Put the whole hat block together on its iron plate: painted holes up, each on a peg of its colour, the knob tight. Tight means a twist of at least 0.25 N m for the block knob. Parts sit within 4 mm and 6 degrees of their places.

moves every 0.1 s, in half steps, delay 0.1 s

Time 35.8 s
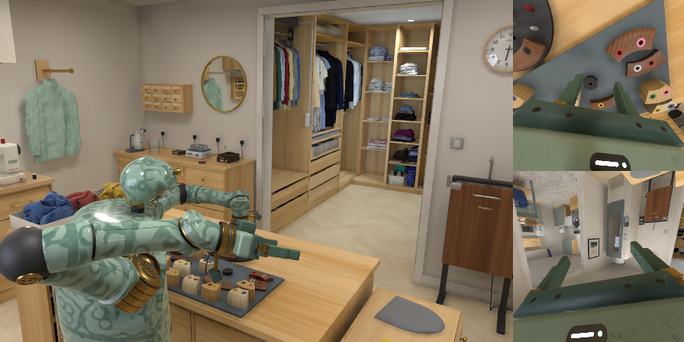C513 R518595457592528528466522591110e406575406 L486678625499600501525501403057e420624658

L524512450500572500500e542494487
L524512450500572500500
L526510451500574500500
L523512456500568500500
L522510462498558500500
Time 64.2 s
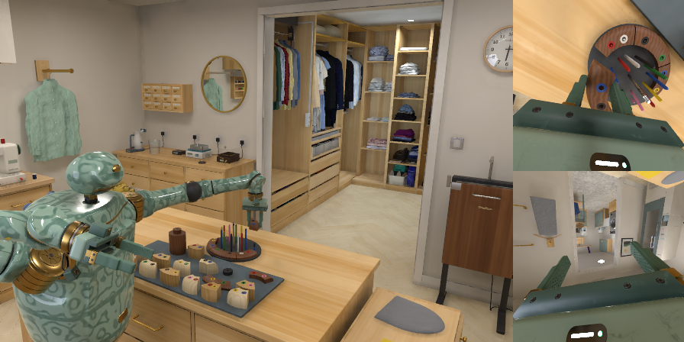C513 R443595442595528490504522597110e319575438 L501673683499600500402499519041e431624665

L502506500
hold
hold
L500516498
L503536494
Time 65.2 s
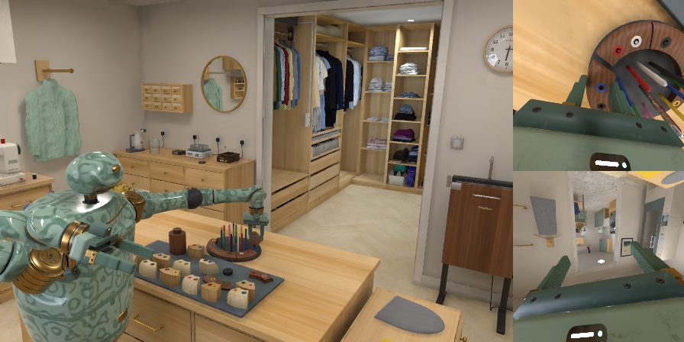C513 R443595442595528490504522597110e319575438 L502690682500600500402500522041e432631663

L500520500
L500508500
hold
hold
L498500500
L498504502
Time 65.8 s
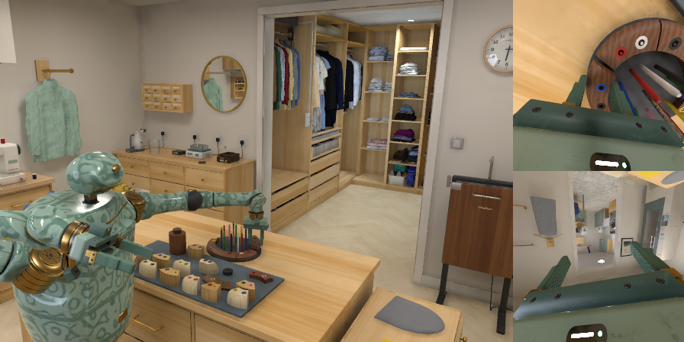C513 R443595442595528490504522597110e319575438 L502694682500600500402500522041e432633663

L500504502
L500504500
L500504500502500500500
L498504500
L498504500
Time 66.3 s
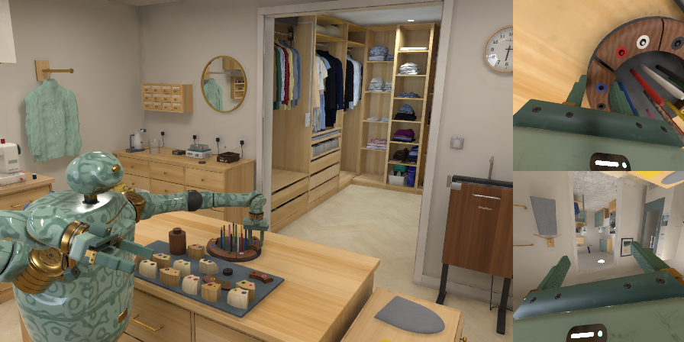C513 R443595442595528490504522597110e319575438 L502695682500600500402500522041e432634663

L498504500
L498502498
L498502498
L498502500
L500504500
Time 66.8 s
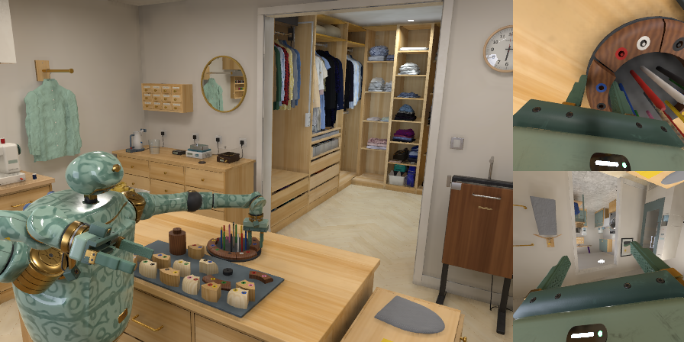C513 R443595442595528490504522597110e319575438 L501696682500600501402500522041e431634663

L502504502
L500504500
L500506500
L502508500
L502506498
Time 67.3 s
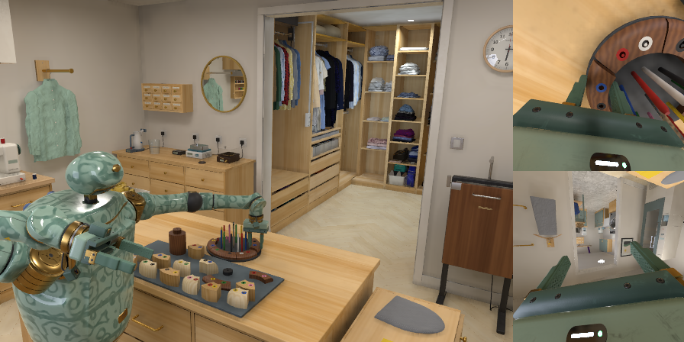C513 R443595442595528490504522597110e319575438 L501698682500600501402500522041e432635663

hold
hold
hold
L500500500500500500510
L500500500500500500508
hold
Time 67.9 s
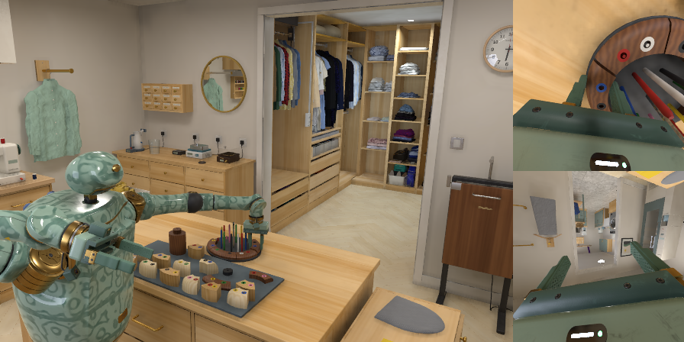C513 R443595442595528490504522597110e319575438 L501699682499600501402499522043e432635662

L500498500
hold
hold
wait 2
L498480500
L498446500
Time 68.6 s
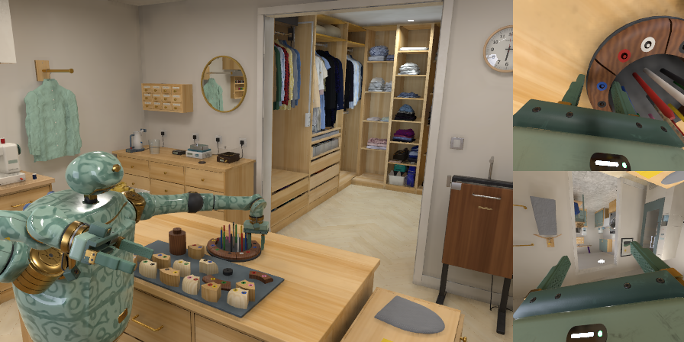C513 R443595442595528490504522597110e319575438 L502698682499600501402499522049e433635662

L500410500
L500382500
L500392478498488500519
L505434436498466500500
L509474404500450502500
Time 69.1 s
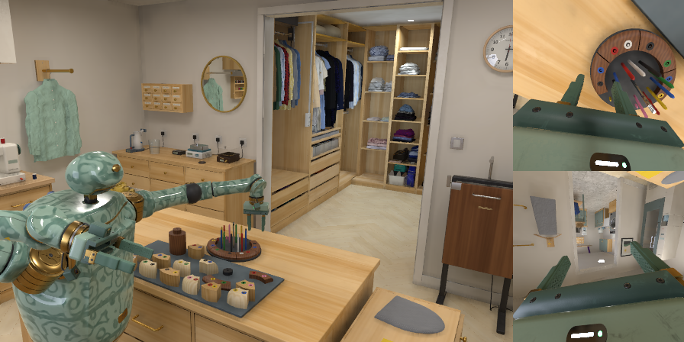C513 R443595442595528490504522597110e319575438 L502673678500600500401500515066e431625665

L513502387500440502500
L514516381498436500500
L512522381498436500500e523534478
L512526381498436500500
L513530383498438500500
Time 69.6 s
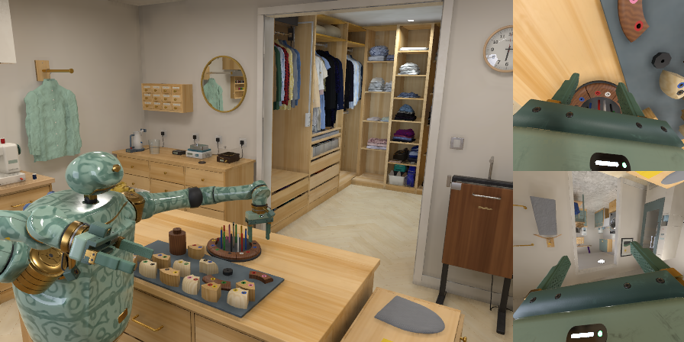C513 R443595442595528490504522597110e319575438 L505675648499600501409500459068e434629662

L512528393498442500500e530522465
L511524407498450498500e528512469
L509518423498460498500e523508472
L506514446498470500500
L504508468500482500500
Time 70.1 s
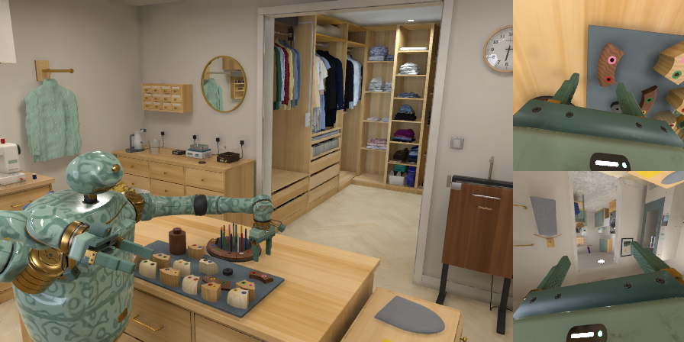C513 R443595442595528490504522597110e319575438 L508682622500600500438500422068e442635653

L500504486500492500500
hold
hold
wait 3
L498500502
hold
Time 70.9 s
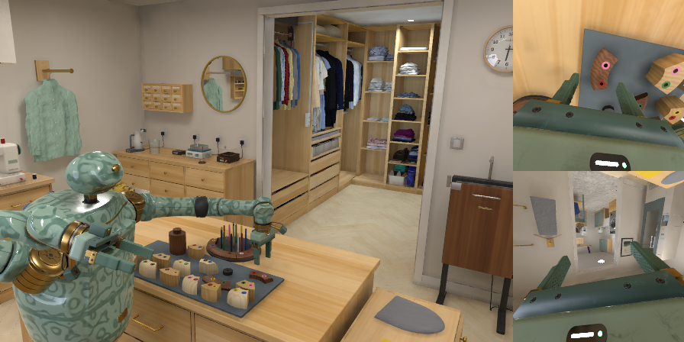C513 R443595442595528490504522597110e319575438 L508683619500600500442500418068e443636651

hold
hold
L498514498
L496532496500498498500
L496548496
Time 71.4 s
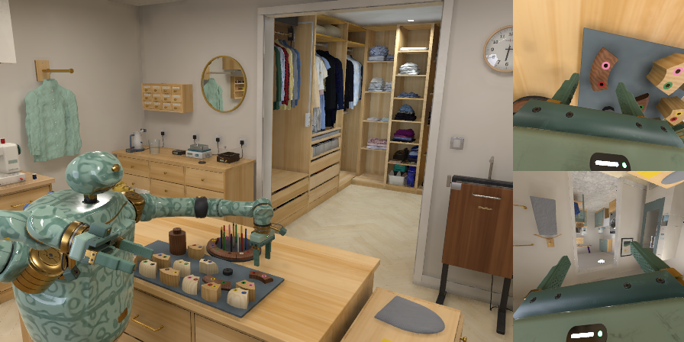C513 R443595442595528490504522597110e319575438 L508685619500600500443500418068e443637651

L498554498
L500550498
L500540500
L498528500
L498518500
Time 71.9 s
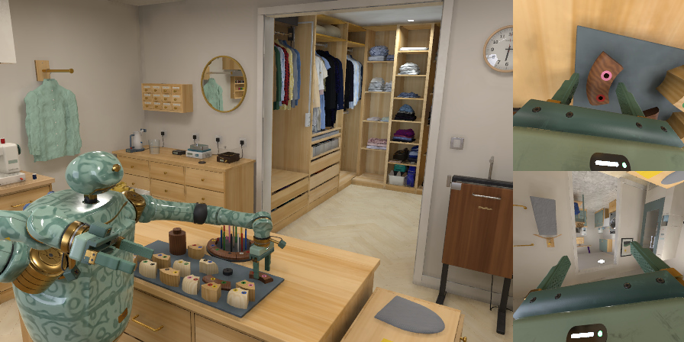C513 R443595442595528490504522597110e319575438 L507698618500600500443500418068e442643650

L500508500
hold
hold
hold
L500498500502500500463
hold
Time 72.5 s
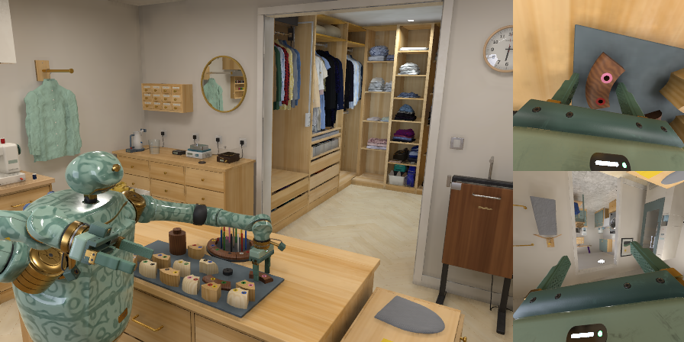C513 R443595442595528490504522597110e319575438 L507700618501600500443500418068e441644650

hold
hold
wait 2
L495474506500498500500
L492450515500494500500
L479434540498488500500
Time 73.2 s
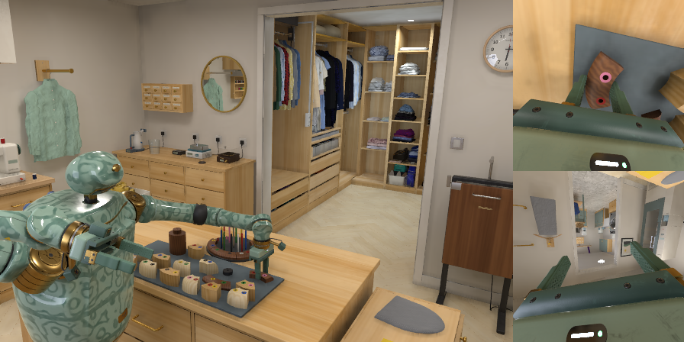C513 R443595442595528490504522597110e319575438 L507698619500600501444501417043e442643650

L466430567498480500500
L456432586500472502500
L451440595500470502500
L450446599500470502500
L448450601500468502500
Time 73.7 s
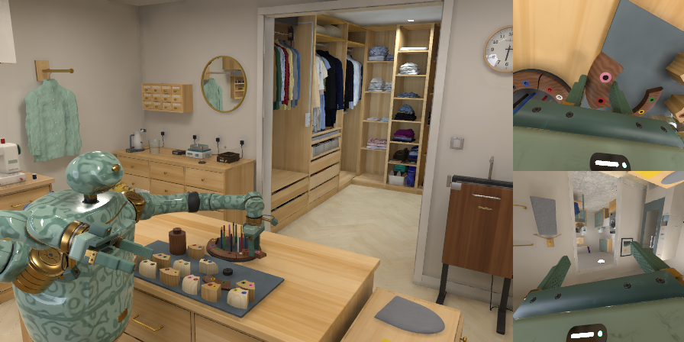C513 R443595442595528490504522597110e319575438 L498680637501600500461500408043e431634664

L448456603500468500500
L448458605500466500500
L448462607500466502500
L446466607500466502500
L446470607502466500500
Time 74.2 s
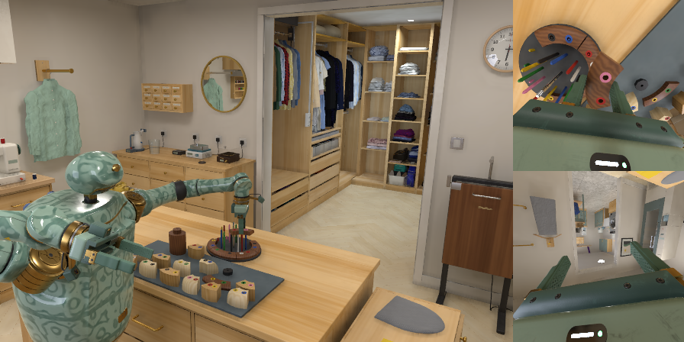C513 R443595442595528490504522597110e319575438 L485668665500600500491500400043e413625675

L446474607502466500500
L445482609502466500500
L445490609500466500500
L445500609500466500500
L448514605502468500500
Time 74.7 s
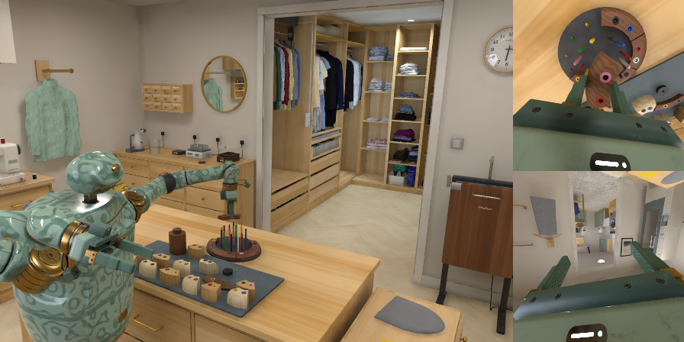C513 R443595442595528490504522597110e319575438 L470663695500600500524500403043e400618679

L456532586502474500500
L468546565502480500500
L482548538502488500500
L492542515
L498524504
